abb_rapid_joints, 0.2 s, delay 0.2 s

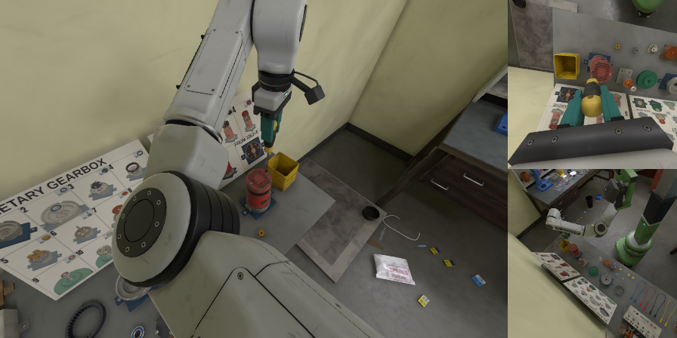R joints -49 76 66 78 -70 -110 -78, 872 108 342, 0 0 -100, -83 56 0, 31. Torso joints 586. Base. Head -6 52. Camera 517 187 650, 61 -6 -79, -10 -99 0
MoveAbsJ [-49.2,76.4,65.7,78.1,-70.4,-110.3,-78.2], vmax, fine, tool0;
g_MoveTo 31.0;
Set_torso [585.9];
Set_base [0.0,0.0,0.0];
Set_head [-6.0,52.0];

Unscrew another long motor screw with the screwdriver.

MoveAbsJ [-47.7,72.9,60.4,78.0,-65.2,-113.8,-133.0], vmax, fine, tool0;
g_MoveTo 21.4;
Set_torso [586.9];
Set_base [0.1,-0.2,0.0];
